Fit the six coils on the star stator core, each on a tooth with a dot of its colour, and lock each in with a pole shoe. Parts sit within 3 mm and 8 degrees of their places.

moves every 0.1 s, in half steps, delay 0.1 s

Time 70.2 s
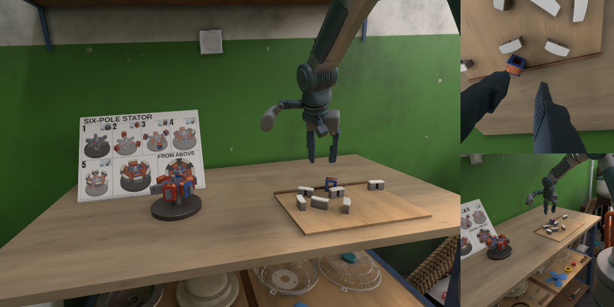C515 R566558427513595529409500541039e558447325

R542546520503514497500
R520538514
R506518506
hold
hold
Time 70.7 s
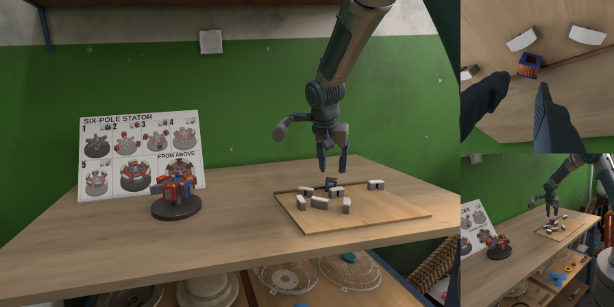C515 R574567431517594529413500549039e561452333

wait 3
R497498497
hold
hold
R499496499
hold
R499500499
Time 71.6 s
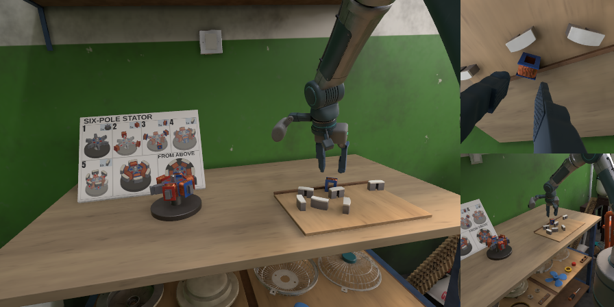C515 R573566431517594530413500549039e561452332

R504514499
R508526500500496500500
R508532503
R506532506
R504530507
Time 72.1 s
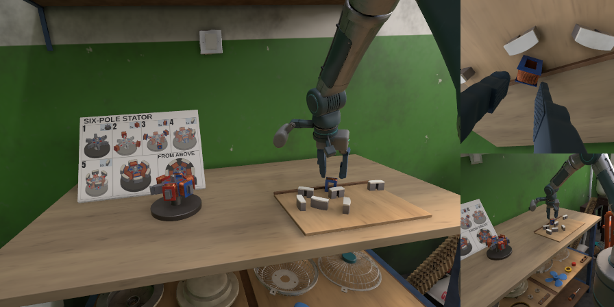C515 R575571431517594530412500548039e561454335

R504526507
R504514504
hold
R500498497
R497498497501500501461
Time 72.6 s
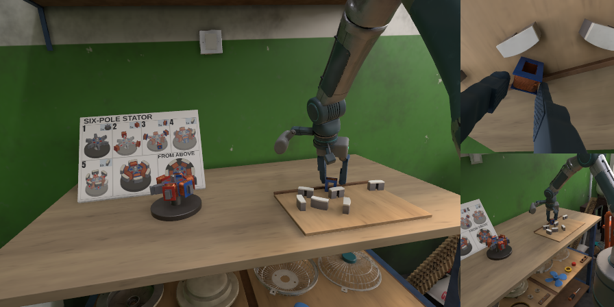C515 R576577433517594530412500548039e562457339

hold
R500496497500500500500
hold
R500494500
R499478499
R500458497
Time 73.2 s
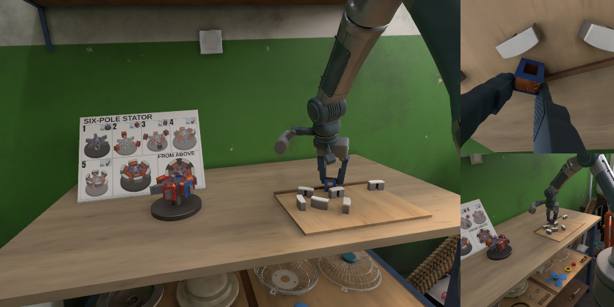C515 R576577433516594530412500548032e562457339

R500440497
R499432499
R499440499
R499454499
R501474499
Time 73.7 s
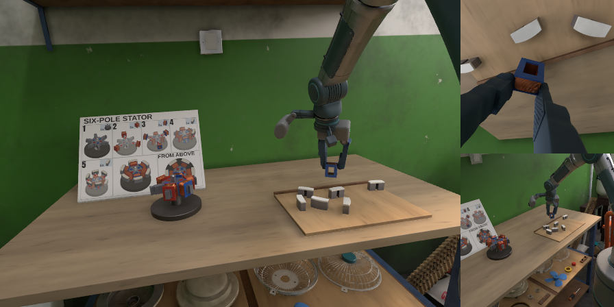C515 R576565433516594530412500547032e562452332

hold
hold
R499498499
R494496497500498500500
R473494493499488499500
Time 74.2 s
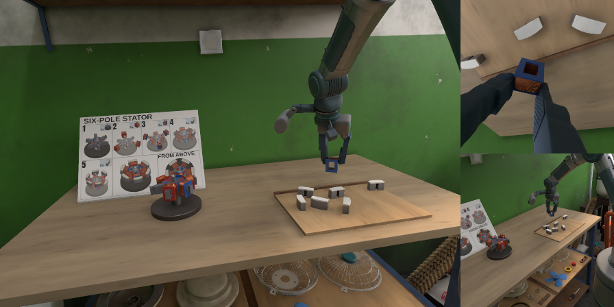C515 R576561433516594530412500547032e562451331

R451494487497476500500
R435492482497468500500
R430490482497464500500
R427490482497464500500
R427492482497464500500
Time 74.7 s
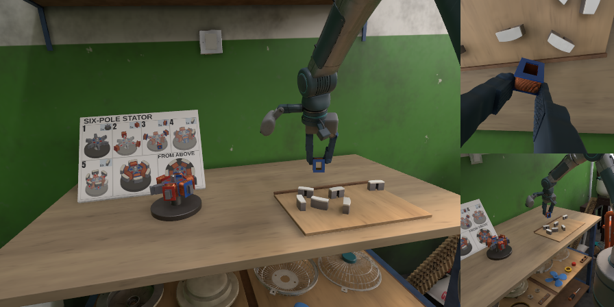C515 R561559430509594532403501524032e558449328

R428492481499464499500
R428490481499464499500
R427490482499464499500
R427492482500464497500
R428492481500464497500
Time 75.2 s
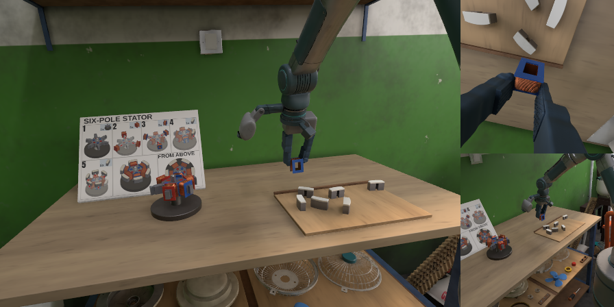C515 R542558426500595532401503491032e553447324

R427490479500464497500
R428490481501464496500
R427490482501464496500
R428490481501462496500
R428490481501462496500
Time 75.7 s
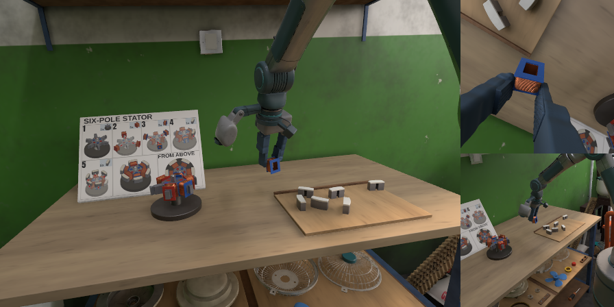C515 R522556421493595532410508458032e548446321

R428492481503464494500
R427492482502464493500
R428490481502464493500
R428490481503464494500
R428490481503464494500
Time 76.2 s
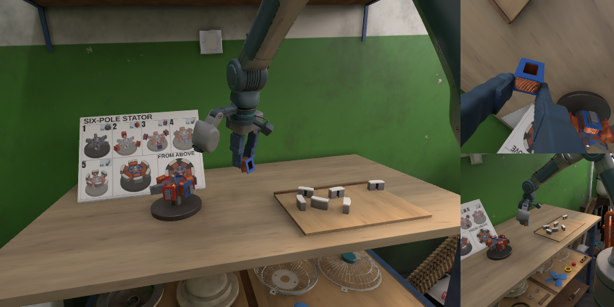C515 R503554417489595531429514431032e542446320

R428492481500464494500
R430492479500464494500
R430490482500464494500
R430490479499464496500
R431490481497464497500
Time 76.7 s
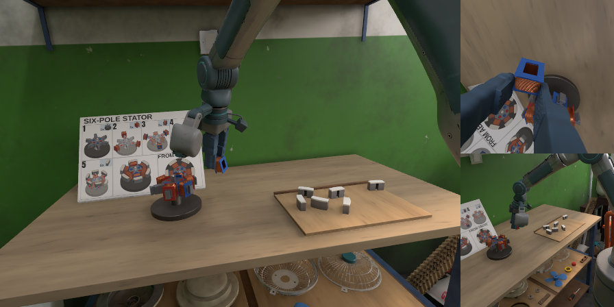C515 R483553412485595527457518411032e535448320

R432490479496464499500
R434492481493464498500
R434492481493464498500
R435492479493466501500
R438490479491466503500
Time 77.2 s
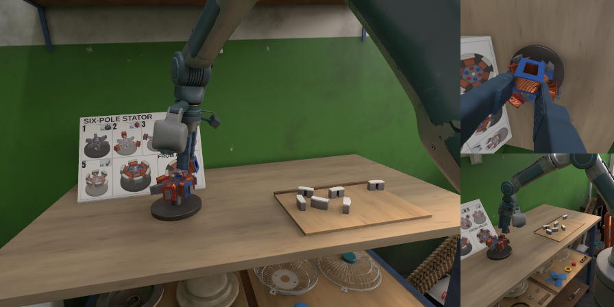C515 R465551407480597515489513401032e528452323

R441492479490466504500
R439492481487466504500
R441492479487468504500
R442492481487468507500
R442494481487468510500
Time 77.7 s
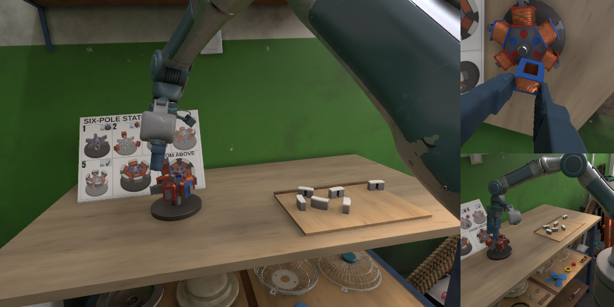C515 R448550402475597498520503402032e520460329

R444506482489468511500
R448524481490472510500
R465546487493480507500
R483562494496490504500
R497562497
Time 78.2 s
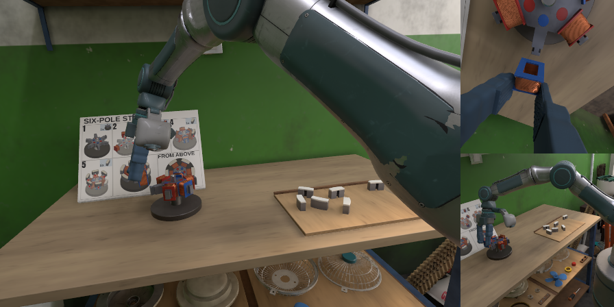C515 R435557399470594482543496410032e512471336

R503552497
R503528497
hold
hold
hold
hold
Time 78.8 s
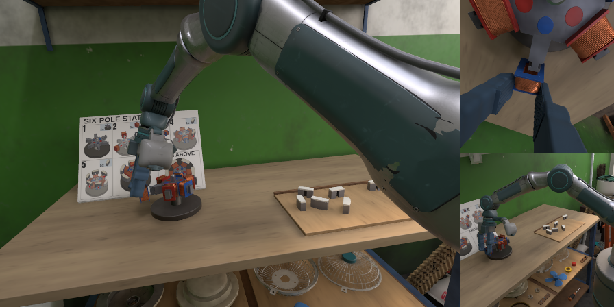C515 R435567399469593482543496410032e510475339

hold
R504496499
hold
R504496499
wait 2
R506494497
R507492499501498501500
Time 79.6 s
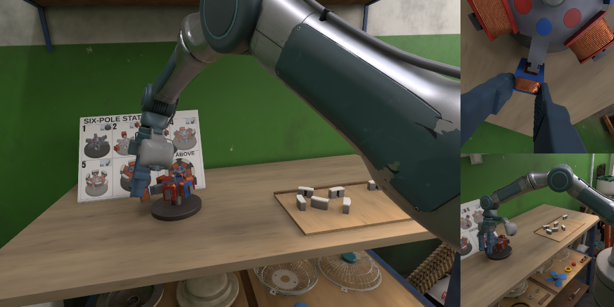C515 R435567399470593482543496410032e510475339

R508492500
R508492500
R513492502
R517494506
R521496507
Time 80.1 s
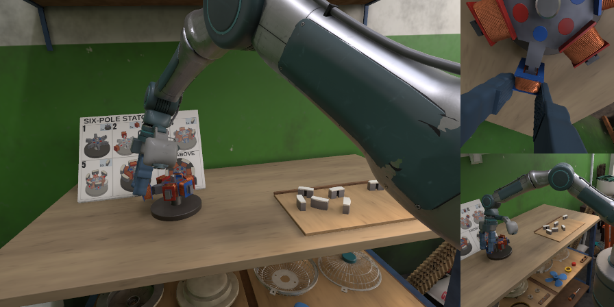C515 R437566399469593482544497410032e511473338

R524496510500500500500
R523496509
R524496510
R525496509
R523496509
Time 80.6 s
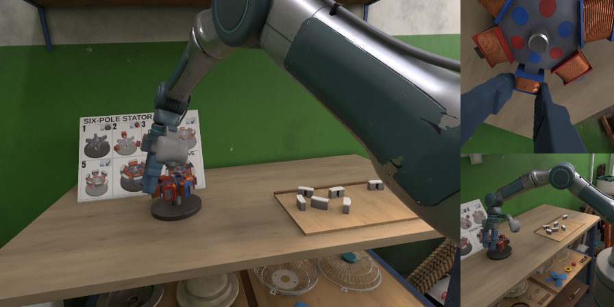C515 R443566402469593481544497410032e514473340

R514496506
hold
hold
R506496500500500500510
R506496500500500500507
hold
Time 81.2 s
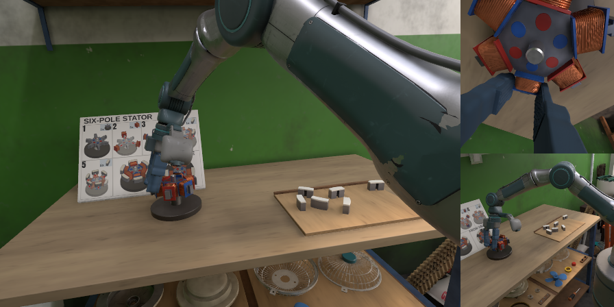C515 R445566403469593481545497411035e515472340

hold
hold
R501500496
R503486494
R503462494
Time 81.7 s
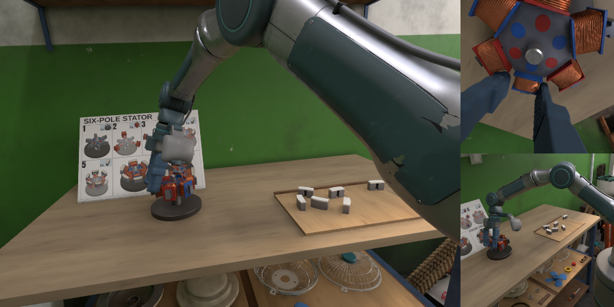C515 R445566403469593481545497411039e515472340

R506436497501502499500
R513422499501506499500
R533434499503512497503
R558462502506522492500
R575488503507530490500
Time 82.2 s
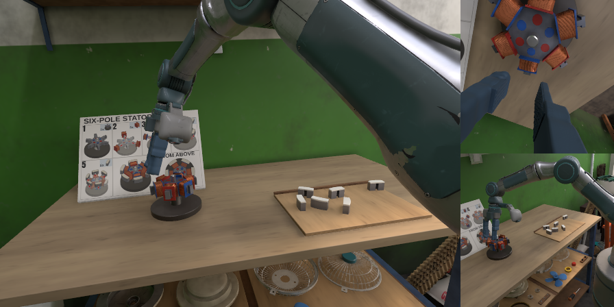C515 R448552402469594484540498409039e519466336

R579500504509532489500
R581502505510532490500
R581504505509532492500
R579504504510532493503
R579504504510532493500
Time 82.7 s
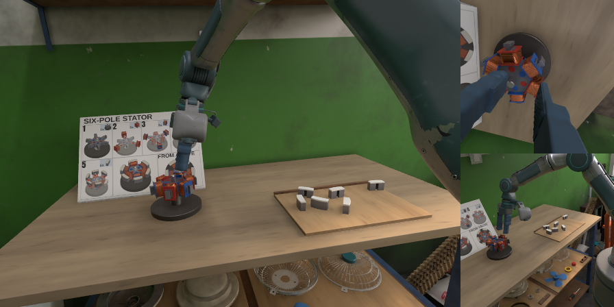C515 R466551404474597498515502401042e529454327

R582502504510532493500
R582502504509532494500
R582502504509532497503
R582504504510532499500
R585504504508534500500
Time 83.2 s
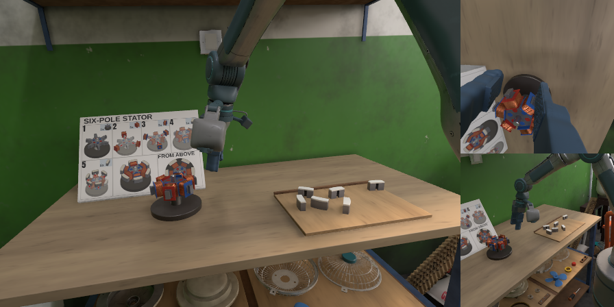C515 R487553405481597513486510402048e538447319

R586502503506534500500
R588502504506534500500
R588504504506534503500
R588504501506534503503
R589504503504534504500
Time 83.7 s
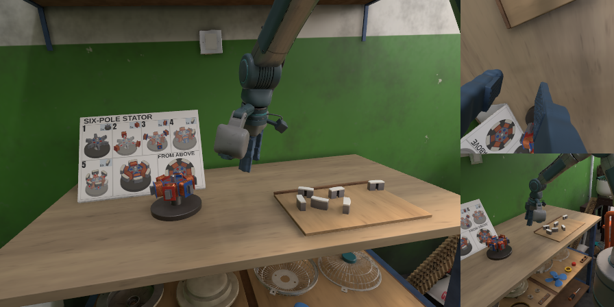C515 R512555406486596525453516413048e547443313

R589504503503534506500
R590504504501534507500
R590504501500536508500
R590506501500536508500
R590506501498534507500
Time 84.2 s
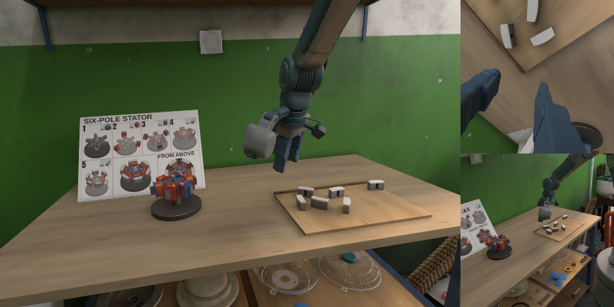C515 R533556407489594531430515430051e555441310

R590504501497534508500
R590504501498534510500
R590506501498534510500
R588514504498534507500
R582528510498532507500
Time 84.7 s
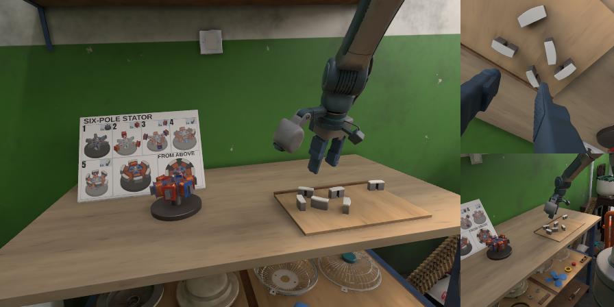C515 R559558408490594533409505459051e562441310

R561540514498524507500
R532546516500514503500
R508538511
R499518504
hold
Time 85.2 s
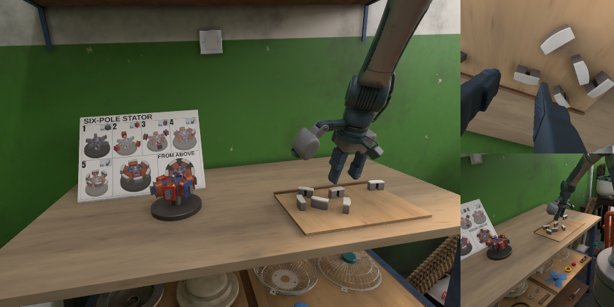C515 R572569412491594533403500476051e567445319

hold
hold
R497498500
R494498500
hold
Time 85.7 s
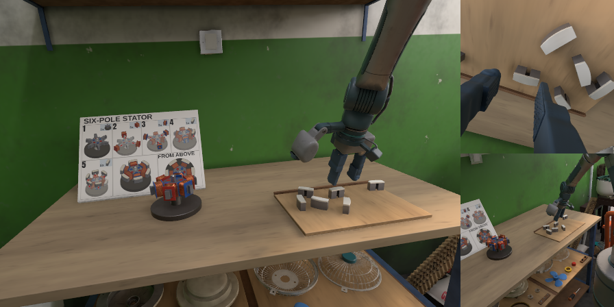C515 R572569412492594533403500476051e567445320

hold
hold
R496512504
R493528513
R491536517
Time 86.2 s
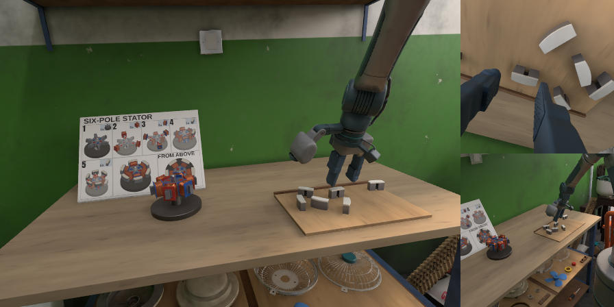C515 R571571413492594533403500476051e566445321

R494534514
R497530511
R497528508
R497516506
hold
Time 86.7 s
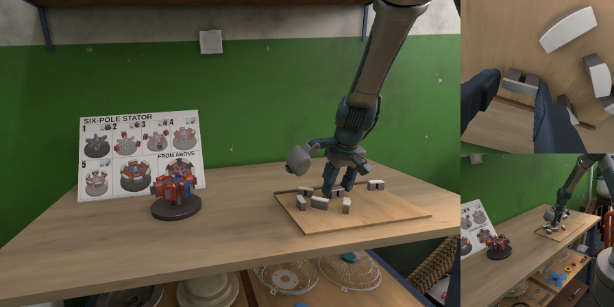C515 R570580416492594533403500476051e567450329

hold
R499496496500500500460
R500498497500500500460
R500498497500500500460
hold
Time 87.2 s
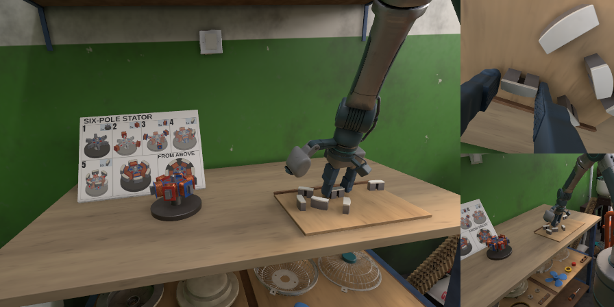C515 R570580416492594533403500476047e567450330

R499496499500500500490
R499496499500500500490
R499494499500500500490
R500478497
R500458497
R500440497
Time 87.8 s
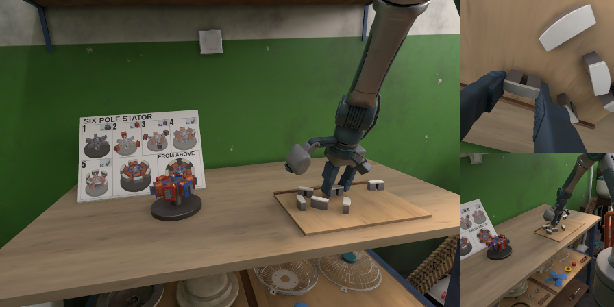C515 R570578416492594533403500476043e567450329

R499434499
R499440499
R499454499
R500474500
hold
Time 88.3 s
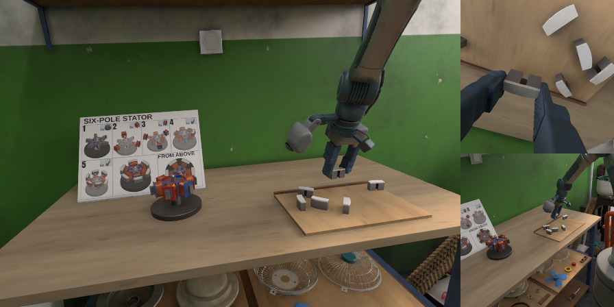C515 R570564416492594533403500476043e566445320

hold
hold
hold
hold
R470494501
R441490505500502503500
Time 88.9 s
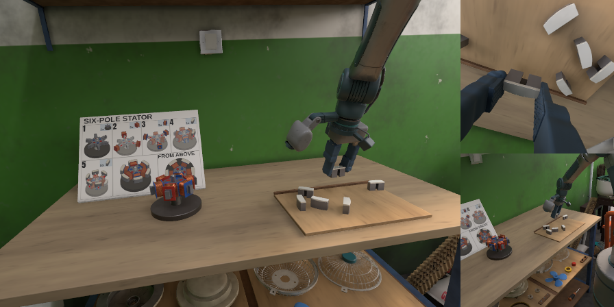C515 R570564417492594533403500476043e566445320

R411486511500506503500
R397484514500506503500
R388484514500506503500
R388482514500506506500
R388482514500506506500
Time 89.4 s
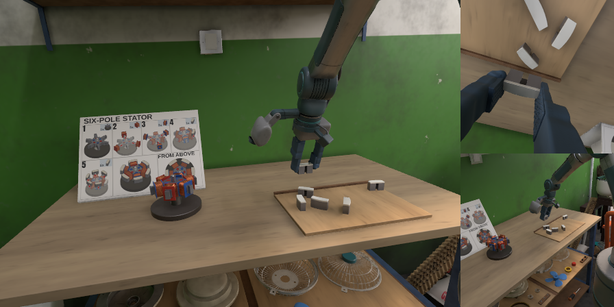C515 R545561420492594533402498482043e557445321

R389482515500506506500
R389482515500506503500
R389482515500506503500
R388482514500508503500
R389484515501508501500
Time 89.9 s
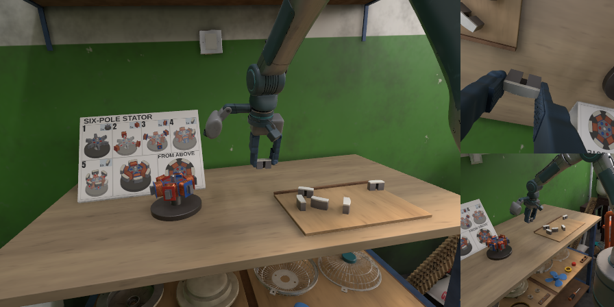C515 R515557425492594532401496488043e546448324

R389484515501506501500
R391484514501506501500
R392482515501508499500
R392482515501508499500
R392482515501508499500
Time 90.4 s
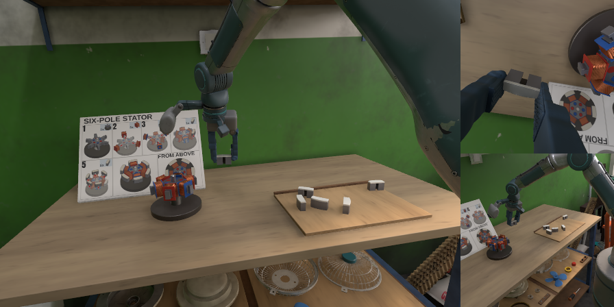C515 R486553430496594533400497496043e532455330

R394484514503506497500
R394484514503506497500
R399490514503508497500
R419510512
R445532509503504500500
